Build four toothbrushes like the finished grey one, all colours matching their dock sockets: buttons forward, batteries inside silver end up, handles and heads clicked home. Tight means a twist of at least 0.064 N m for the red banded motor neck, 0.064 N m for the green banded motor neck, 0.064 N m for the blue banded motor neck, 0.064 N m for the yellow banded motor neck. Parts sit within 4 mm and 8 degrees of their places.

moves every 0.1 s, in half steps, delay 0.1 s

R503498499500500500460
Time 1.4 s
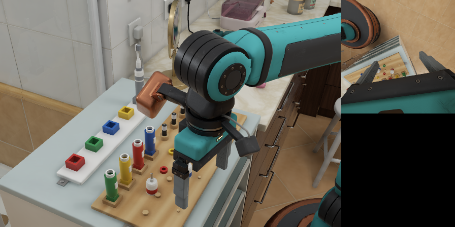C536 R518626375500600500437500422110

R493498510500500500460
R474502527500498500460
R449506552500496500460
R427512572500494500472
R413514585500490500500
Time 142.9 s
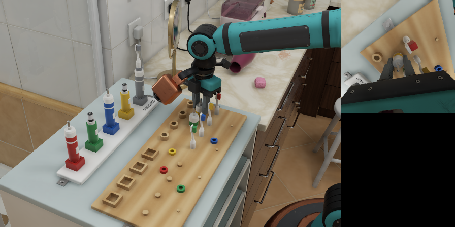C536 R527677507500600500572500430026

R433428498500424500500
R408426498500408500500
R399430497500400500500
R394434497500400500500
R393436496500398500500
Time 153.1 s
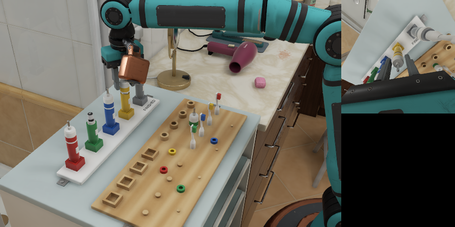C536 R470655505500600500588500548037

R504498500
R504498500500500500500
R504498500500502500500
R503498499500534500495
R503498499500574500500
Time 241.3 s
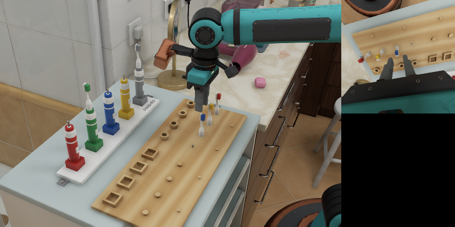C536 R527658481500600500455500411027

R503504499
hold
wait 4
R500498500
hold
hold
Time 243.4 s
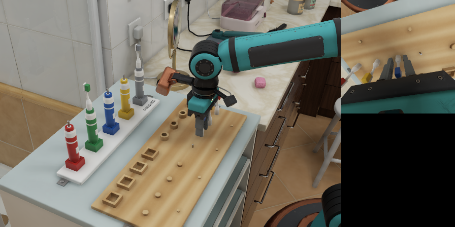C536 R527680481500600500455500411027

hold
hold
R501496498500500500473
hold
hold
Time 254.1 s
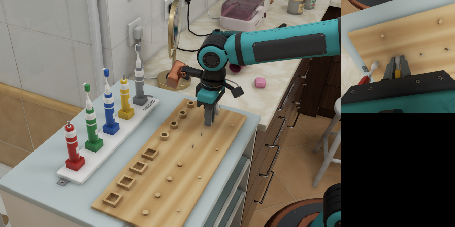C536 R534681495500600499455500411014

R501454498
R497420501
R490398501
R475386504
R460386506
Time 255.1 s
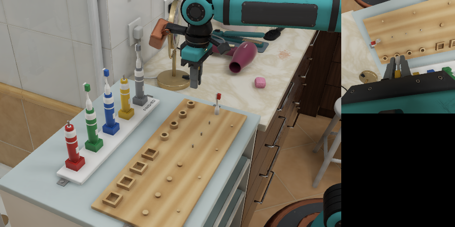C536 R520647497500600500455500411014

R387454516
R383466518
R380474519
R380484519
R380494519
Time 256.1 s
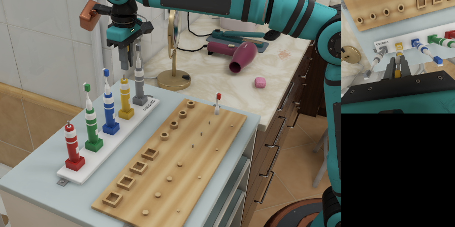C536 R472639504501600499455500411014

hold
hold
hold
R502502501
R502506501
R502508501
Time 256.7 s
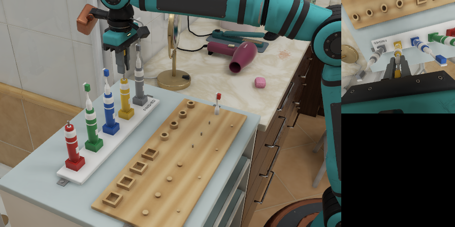C536 R470642504500600499455500411014

R502510501502500501500
R503510499
R503510499
R503510499
R502512501
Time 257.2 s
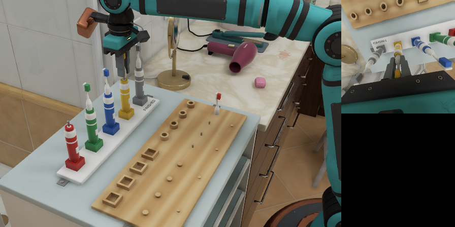C536 R470645505500600500455500411014

R503514499
R503514499
R503512499
R502514501
R502518501
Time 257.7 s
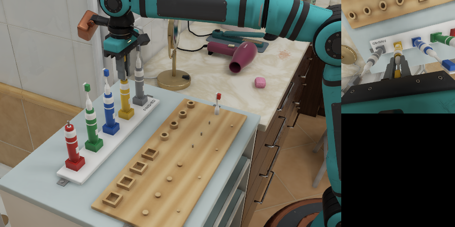C536 R470647505500600500455500411014

R503520499
R503520499
R502498501
hold
hold
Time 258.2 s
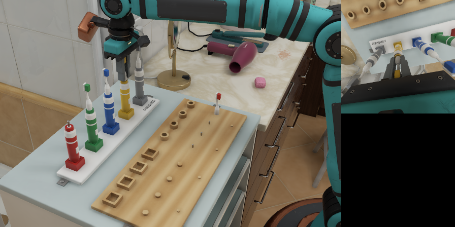C536 R470648505500600500455500411014

R503498499
hold
hold
R503496499
R503494499
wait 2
R503494499500500500513
hold
R502496501
hold
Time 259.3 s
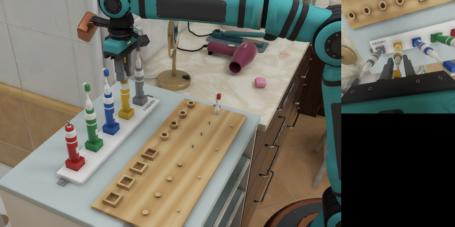C536 R470648504500600500455500411027

hold
hold
R504484500
R504462500
R504432500
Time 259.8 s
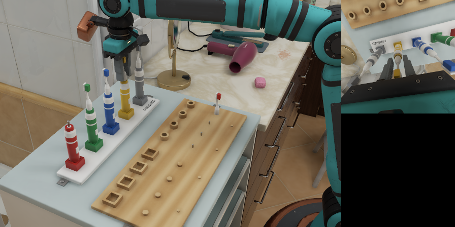C536 R470647505500600500455500411027

R503402499
R504394500
R509404500
R529436502
R557472504
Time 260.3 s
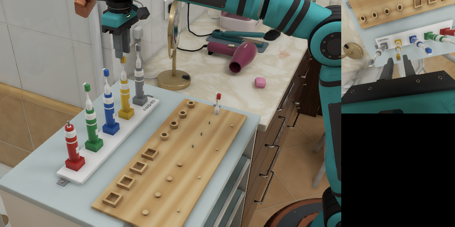C536 R471627505500600500455500411027

R588502505
R613524507
R621538507
R626546507
R624550506
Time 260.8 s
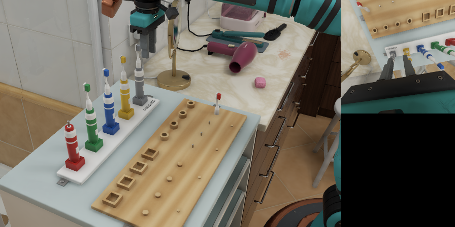C536 R491630506500600500455500411027

R623550508
R621552507
R620554506
R618558505500500500500
R615560506
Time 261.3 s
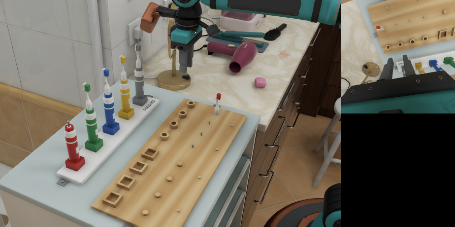C536 R518643508500600500455500411027

R611564506
R602564505
R580560503
R551550503
R522534501
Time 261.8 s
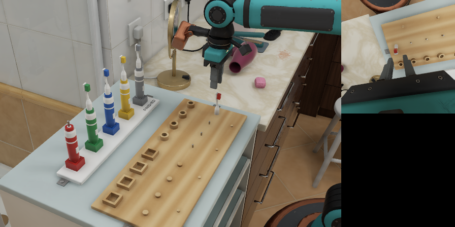C536 R540657509500600500455500411027

R507518499
hold
hold
hold
R503518499
R503542499
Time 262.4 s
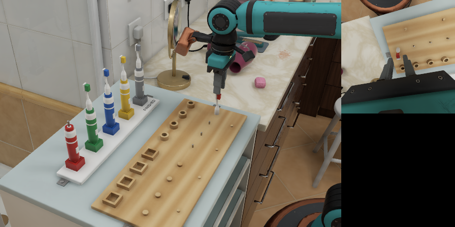C536 R541661509500600500455500411027

R503572499
R500584500
R500580500
R501564498
R503540499
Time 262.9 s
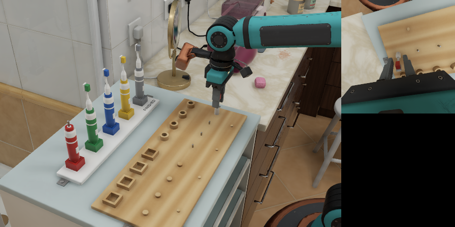C536 R541675509500600500455500411027

R503522499
hold
R501502498
hold
R501498498500500500473
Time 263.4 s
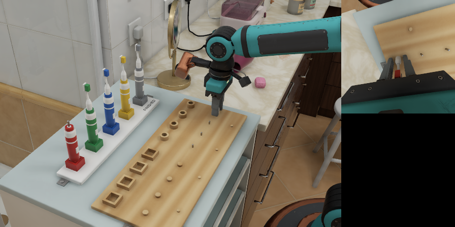C536 R541681509500600500455500411027

hold
hold
hold
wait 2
R501474498
R499446497
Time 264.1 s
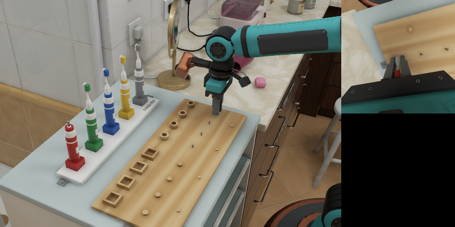C536 R541681509500600500455500411014

R487412491
R471392482
R447390467
R430396457
R415410447
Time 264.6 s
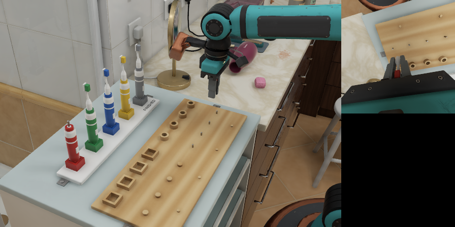C536 R535661505500600500455500411014

R406420442
R400434437
R395442434
R393450433
R389454433
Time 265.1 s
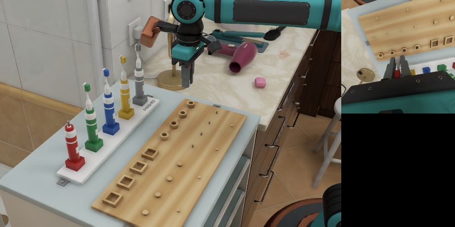C536 R514645492500600501455501411014

R390460431
R388466430
R388470430
R388474430
R388478430
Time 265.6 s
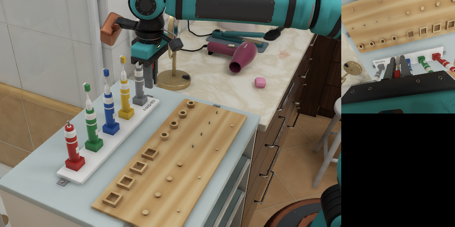C536 R489637477500600501455501411014

R388482430
R385488431
R386492429
R386498429
R388502430
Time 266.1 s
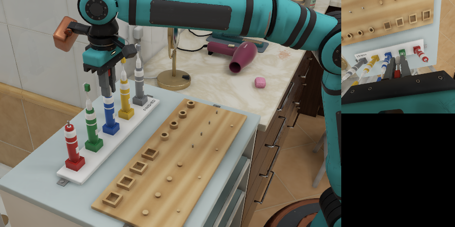C536 R463634461500600500455501411014

R394514435
R408524443
R437534461
R469534478
R490522493
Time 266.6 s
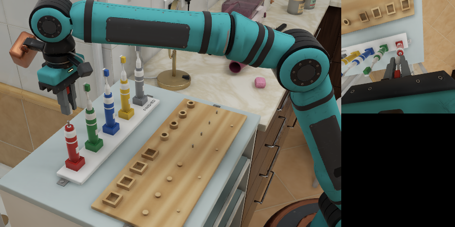C536 R442639448501600500455501411014

R501508498
hold
hold
R503500499
R503504499
R503508499
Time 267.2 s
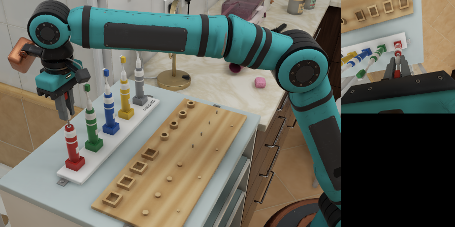C536 R442642448500600500455500411014

R504510502
R504510500
R504510500
R503510499
R502510501
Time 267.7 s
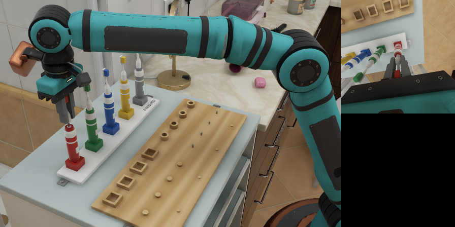C536 R442644448500600500455500411014

R502512501
R502514501
R503512499
R503514499
R503516499
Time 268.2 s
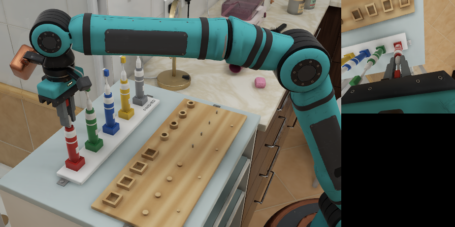C536 R442646448500600500455500411014

R502520501
R502520501
R502520501
R502498501
hold
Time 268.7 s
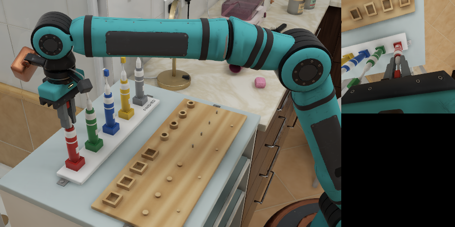C536 R442648448500600500455500411014

hold
R503498499
hold
hold
R503496499
R503494499
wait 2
R502494501499500502513
hold
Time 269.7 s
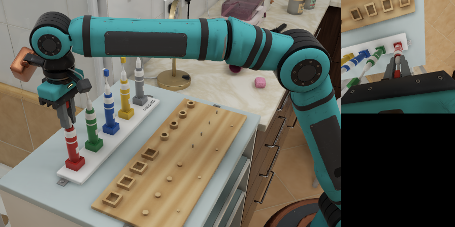C536 R442648448500600500455500411014

R502496501
hold
hold
hold
R504484500500500500533
R504464500
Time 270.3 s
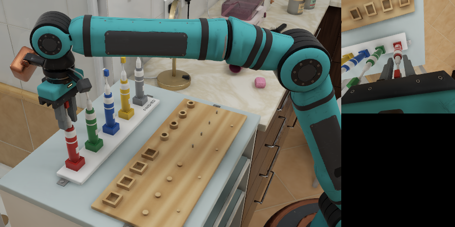C536 R441648448500600500455500411027

R504436500
R503408499
R513390498
R528384495
R553394490
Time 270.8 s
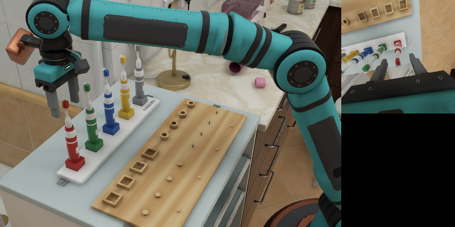C536 R442634447500600500455500411060

R577410485
R598434478
R613454477
R613472477
R605488480
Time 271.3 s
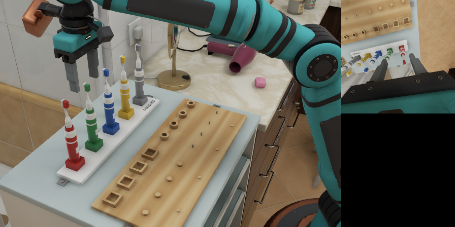C536 R458616444500600500455500411060

R582502483
R554514488
R528516495
hold
hold
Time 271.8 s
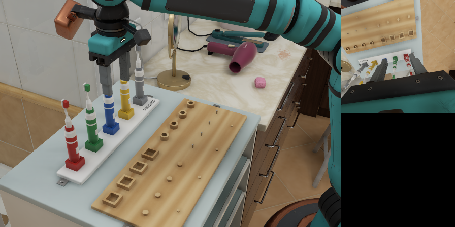C536 R474617441500600500455500411060

hold
hold
hold
hold
hold
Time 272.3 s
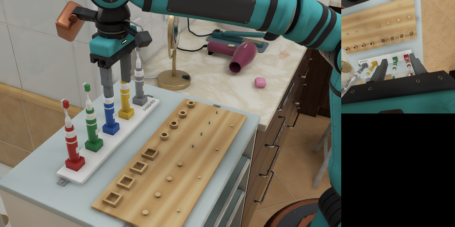C536 R474617441500600500455500411060

hold
hold
hold
